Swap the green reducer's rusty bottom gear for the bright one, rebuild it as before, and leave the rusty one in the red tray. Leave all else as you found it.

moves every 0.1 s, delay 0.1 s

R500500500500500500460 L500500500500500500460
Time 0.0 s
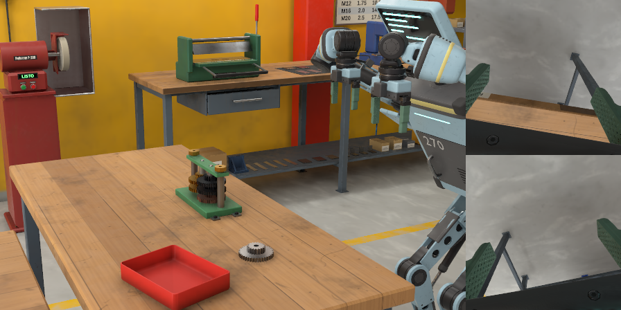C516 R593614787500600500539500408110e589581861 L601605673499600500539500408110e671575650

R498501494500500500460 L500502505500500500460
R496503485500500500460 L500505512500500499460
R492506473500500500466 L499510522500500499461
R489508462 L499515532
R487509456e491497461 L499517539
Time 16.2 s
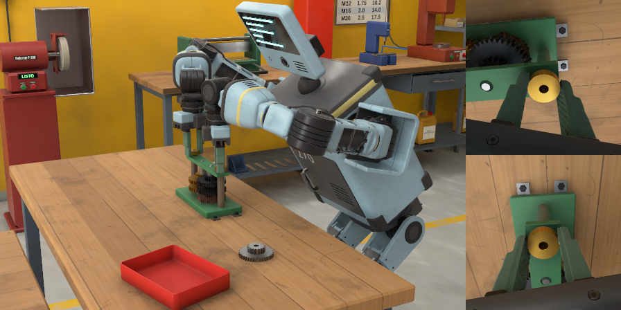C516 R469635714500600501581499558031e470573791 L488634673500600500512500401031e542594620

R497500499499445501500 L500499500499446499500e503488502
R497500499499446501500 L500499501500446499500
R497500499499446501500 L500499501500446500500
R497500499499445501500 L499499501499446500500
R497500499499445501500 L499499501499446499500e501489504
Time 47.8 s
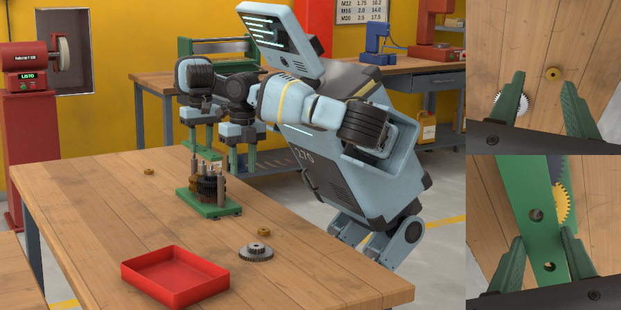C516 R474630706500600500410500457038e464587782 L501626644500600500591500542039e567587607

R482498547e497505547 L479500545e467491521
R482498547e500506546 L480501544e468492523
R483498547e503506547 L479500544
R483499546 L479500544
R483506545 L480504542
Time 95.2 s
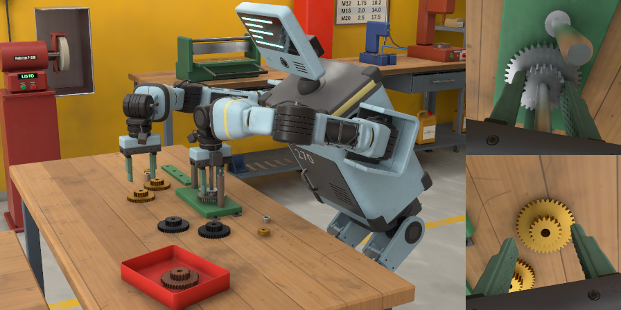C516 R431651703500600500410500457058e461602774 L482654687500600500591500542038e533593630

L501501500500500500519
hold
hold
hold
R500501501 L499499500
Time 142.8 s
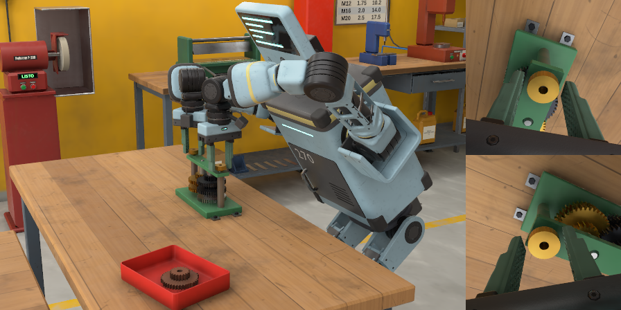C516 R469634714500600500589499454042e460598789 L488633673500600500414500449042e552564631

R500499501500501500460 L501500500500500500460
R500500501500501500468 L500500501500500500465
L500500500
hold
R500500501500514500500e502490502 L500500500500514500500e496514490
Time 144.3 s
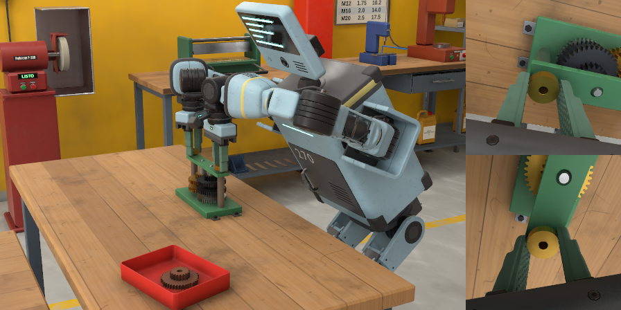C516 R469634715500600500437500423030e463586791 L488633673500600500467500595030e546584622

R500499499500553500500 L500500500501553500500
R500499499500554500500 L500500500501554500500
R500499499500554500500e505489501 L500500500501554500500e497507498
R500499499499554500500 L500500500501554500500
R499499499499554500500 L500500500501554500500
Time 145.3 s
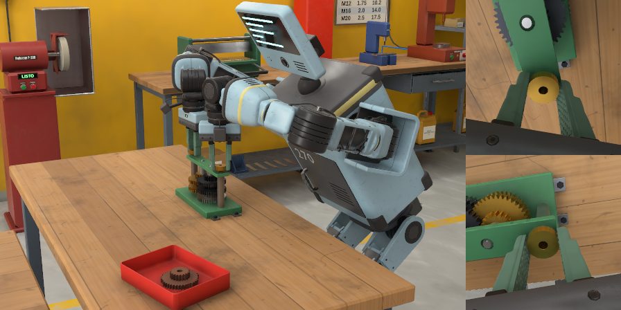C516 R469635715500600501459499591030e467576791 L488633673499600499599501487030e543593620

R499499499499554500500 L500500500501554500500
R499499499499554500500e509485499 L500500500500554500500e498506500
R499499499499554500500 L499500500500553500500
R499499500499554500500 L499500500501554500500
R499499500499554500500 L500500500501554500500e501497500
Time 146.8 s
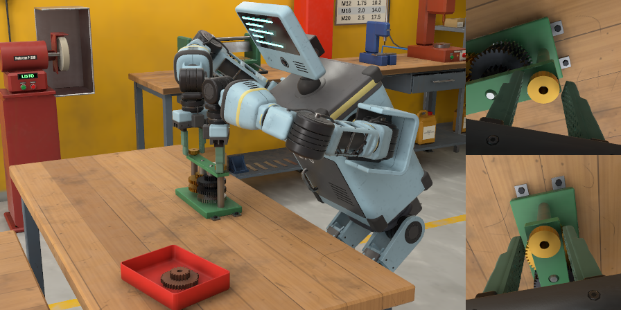C516 R469634714501600500588499547042e475565790 L488633673500600500494500400042e541597620

R501501500500457500500e474540505 L500500500500457500500
R499501501500449500500 L499500501500449500500
R499500501500447501500 L499500500500447500500
R500500500500446501500 L500500500500446500500
R501501500500446500500 L501500500499446500500e503488502
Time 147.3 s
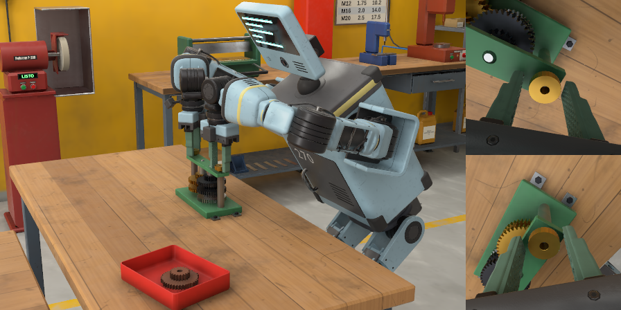C516 R469634714500600500524500597042e467578792 L488633673500600500570500429042e543593620

R500500500500447500500 L500500500499446500500
R500500500500447500500 L500500500500446500500
R500500500500446500500 L500500500500446500500
R500500500500446501500e497508499 L500499499500447500500e504489502
R500500500500447501500e500500500 L500500500500447500500
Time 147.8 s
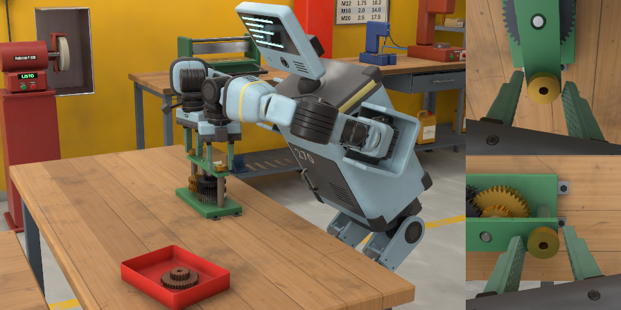C516 R469634714500600500429500571042e464585791 L488633673500600500597500523042e544588621

R500500500500448500500 L501500500499448500500
R500500500500448500500 L500500500499448500500
R499501500500447500500e497509499 L500500500500447500500
R500500500500446500500 L500500500500446500500
R501500500500446500500 L500499500499446500500e504487504
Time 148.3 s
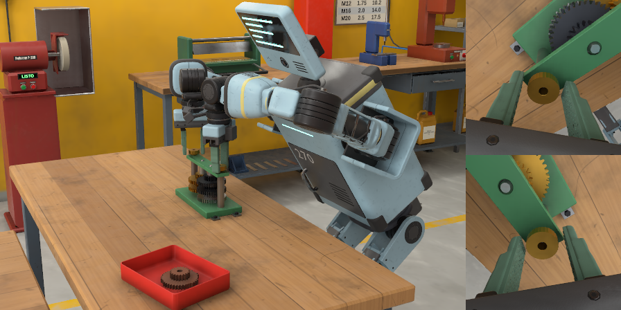C516 R469634714500600500402500479042e462588791 L488633673500600500533500594042e546583622

R500500500500447500500 L500500501499447500500
R499500500500446500500 L500500501499446500500
R500501500500446500500e498507498 L500500500500446500500e504487505
R500500500500446501500 L500500500500446500500
R501500500500446501500 L500500500499447500500
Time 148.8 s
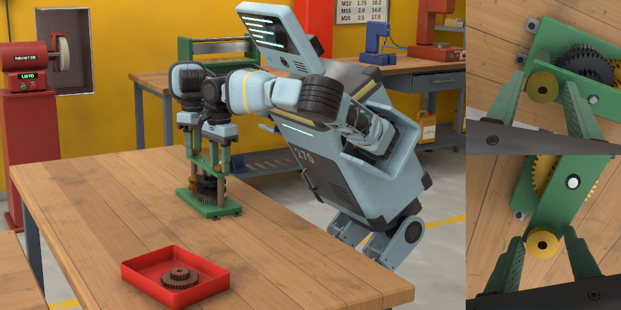C516 R469634714500600500458500409042e461593790 L488633673501600500445500583042e548576624

R501500500500446500500 L500500500499446500500e505486507
R500500500500446500500 L500500500500446500500
R500500500500446500500e499505498 L500499500500446500500
R500501500500446500500 L500499500499446500500
R500500500500449500500 L500500500499449500500
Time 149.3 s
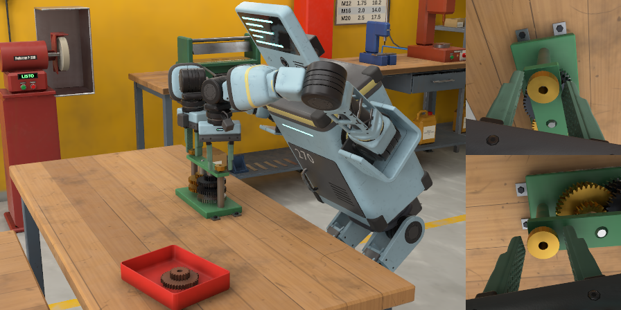C516 R469634714500600500564499423042e460597789 L488633673500600500401500486042e550569628

R500500500500467500500 L500501500500467500500
L500500500
R500500500500498501500
R500500500500500501460 L500500500500500500460
R500500500500500500460 L500500500500500500460
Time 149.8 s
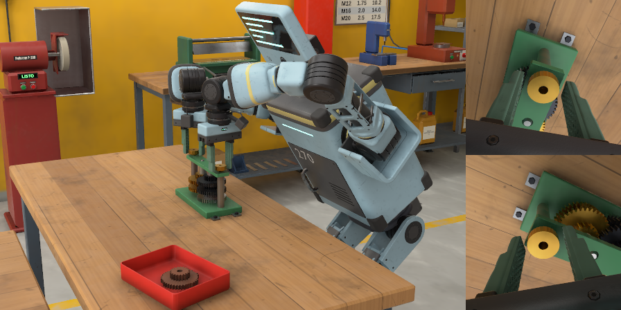C516 R469634714500600499589500454042e459600788 L488633673500600500414500449042e551565630

R500500500500500500462 L500500500500500500460
hold
R500500500500503500500e501495501 L500500500500503500500
R500500500500521499500e503484504 L500500500500521500500e495517489
R500500500500541499500 L500500500500542500500e491529482
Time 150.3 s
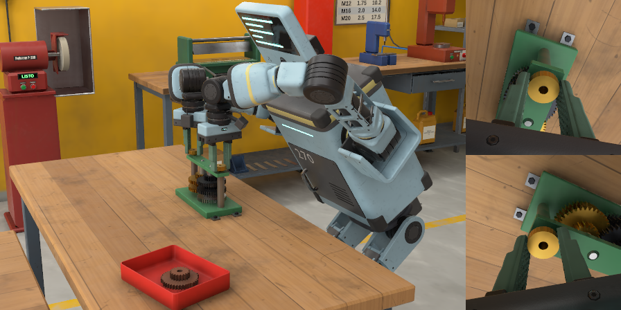C516 R469634714500600499586500449031e460599788 L488633673500600500411500454030e551566630

R500500500500551500500 L500500500501551500500
R500500500500554500500e503489501 L500500500501553500500
R500500500500554499500 L500500500501554500500
R500500500500554500500 L500500500501554500500
R500500500500554500500 L500500500501554500500
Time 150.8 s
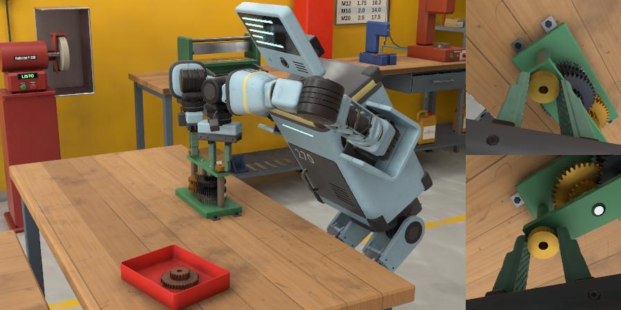C516 R469634714500600500506500400030e461592790 L488633673500600500412500547030e548577624

R500500500500554500500e503489502 L500500500500554500500e496510497
R500500500500554500500 L499500500501553500500
R500500500500553500500 L499500500501553500500
R500500500500553500500 L499500500500553500500e497509498
R500500500500552500500 L499500500501552500500e499504499
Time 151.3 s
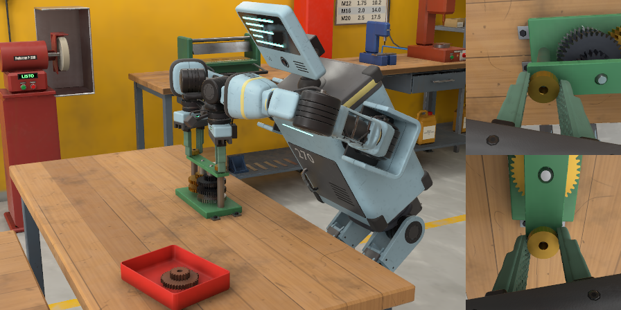C516 R469635714500600500418500443030e463587791 L488633673500600500494500600030e545584622

R499500500500552500500 L499500500501552500500
R499500500500553500500 L499500500501553500500e498506499
R499500500500554500500 L499500500501554500500
R499500500500554500500 L499500501501554500500
R499500500500554500500 L499500501501554500500
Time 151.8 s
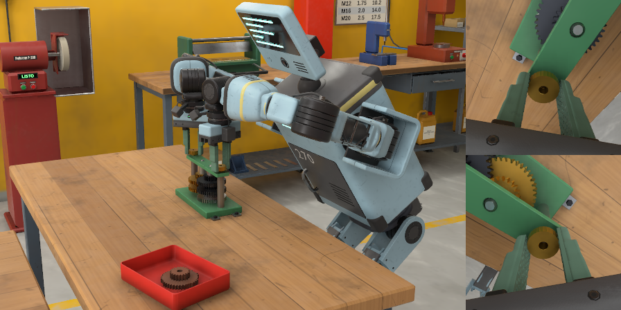C516 R469635714500600500408500538030e465583791 L488633673500600499581501559030e544587621

R499500500500554500500 L499500501501554499500e497508499
R499500499500554500500 L499500501501554499500
R499500499500554500500 L500500501501554499500
R499500499499554500500e507486500 L500500501501554499500
R499500500499554500500 L500500501501554499500
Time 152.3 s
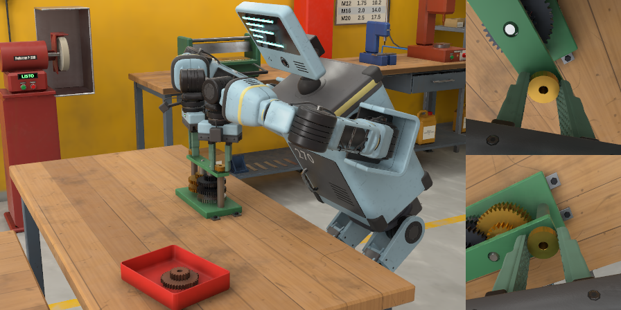C516 R469635714500600501485499599030e467577791 L488633673499600499592501461030e543593620

R499500500500554500500 L500500501501554499500e499506499
R499500500500553500500 L500500501501554499500
R499499499500553500500e510485498 L500500501500554499500
R499499499500552500500 L500500501500552500500
R499499499500536500500 L500500501500535500500
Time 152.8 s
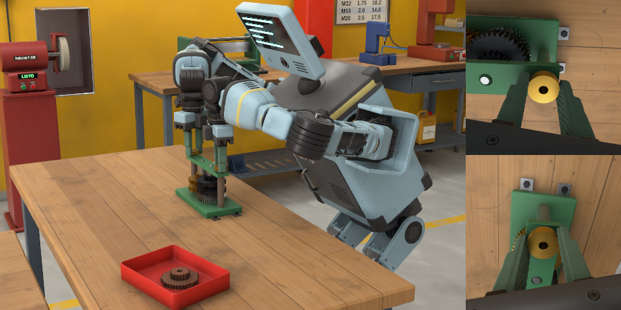C516 R469635714501600500576499565030e471570791 L488633673499600500515500401030e541597620

R499499500500514500500 L500500501500514500500
hold
hold
R499499499500500500512 L500500500500500500512
hold
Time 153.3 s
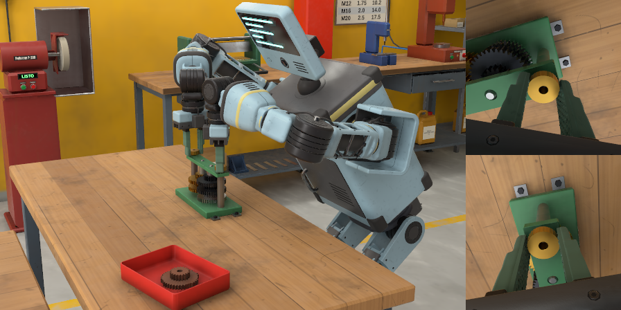C516 R469635714500600500589500546033e473567791 L488633673499600500493500400030e541599620

R500500500
hold
R501500500500498500500 L500500500500498500500e501497500
R501500500500481500500e488517502 L500500500500482500500e505484500
R500501500500460500500e480532502 L500500500500460500500
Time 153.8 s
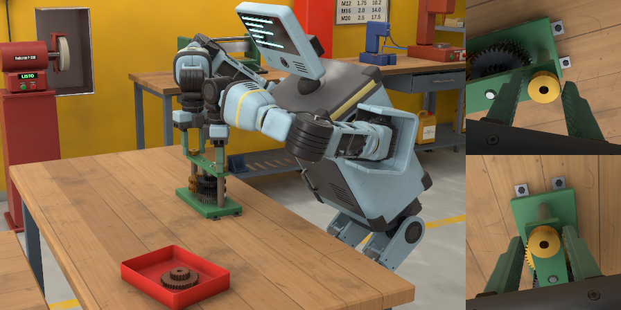C516 R469634714500600500586500551042e473567791 L488633673499600500498500400042e541598620

R499501501500449500500 L500500500500449500500e504487501
R499500501500446501500 L500500500500446500500
R500499500500447501500 L500499499500446500500
R501501500500447500500 L500500499500446500500e503491501
R500501500500446500500 L500500500500447500500
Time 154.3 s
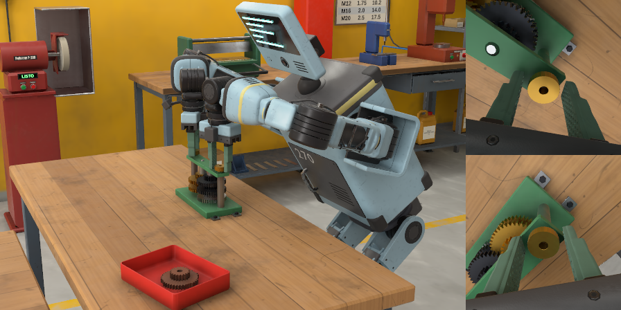C516 R469634714500600500508500600042e466579791 L488633673500600500581500442042e543591620

R500500500500446500500 L500500501500447500500e504488502
R500500500500447500500 L500500500500446500500
R500500500500447501500e497508499 L500500500499446500500
R500500500500447501500e499502500 L500500500499447500500
R500500500500448500500 L500500500500449500500e501496501
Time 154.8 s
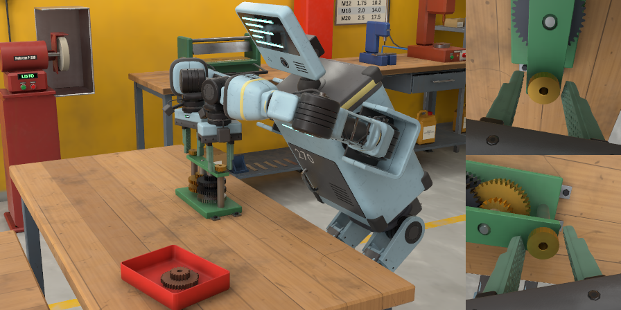C516 R469635714500600500419500559042e463585791 L488633673500600499592500538042e545585621

R500500500500448500500 L500500500500448500500
R500500500500447500500e498506499 L500501500500447500500
R500500500500446500500 L500499500499446500500
R500500500500446500500 L501499500499446500500
R500501500500446500500 L500500500500446500500e504486505
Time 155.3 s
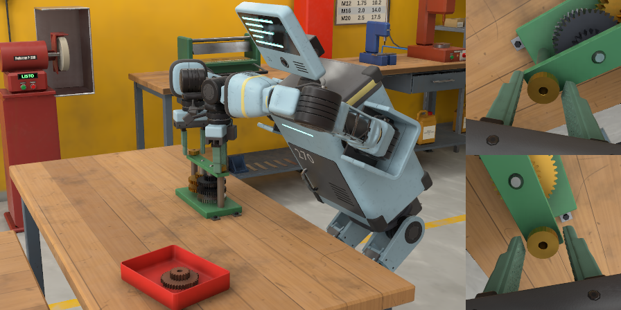C516 R469634714500600500407500463042e462589791 L488633673500600500517500599042e546582622

R500500500500446500500 L500500500500446500500
R500500500500447500500 L500500500499447500500
R500500500500446500500e498507499 L500500500499447500500
R500500500500446500500 L500500500500446500500
R500500500500446501500 L500500500500446500500
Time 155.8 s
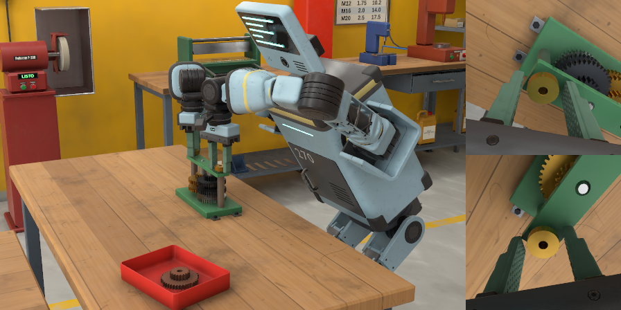C516 R469634714500600500483500401042e461594790 L488633673500600500425500566042e548575625

R500501500500446501500e499506497 L500500500499446500500
R500500500500446500500 L500499500499446500500e505484510
R500500500500447500500 L500500501500446500500
R500500500500447500500 L500500500500447500500
R500500500500462500500 L500500499500463500500
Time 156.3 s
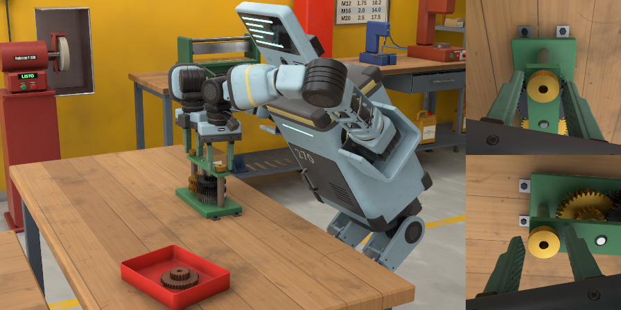C516 R469635714500600499575500434042e460598789 L488633673500600500405500470042e551567629

R500500500500484500500 L500499500500484500500
hold
R500500500500500500460 L500500500500500500460
R500500500500500500460 L500500500500501500460
R500500500500500500467 L500500500500501500460
